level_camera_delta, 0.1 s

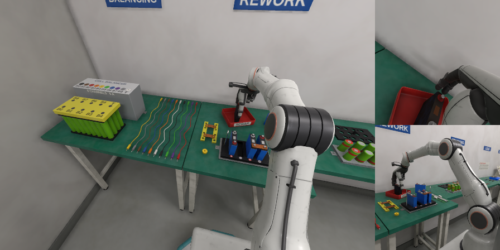R 328 538 759, 0 100 0, 23 0 97, 122, tips 21 -5 177, 34 138 178, 9 139 178, -14 57 93, -30 55 84. Base. Camera 626, 0 67 74, 100 0 0

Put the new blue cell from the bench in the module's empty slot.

R500498500500500500501t500499500i500500500m500500500r500500501l500500500
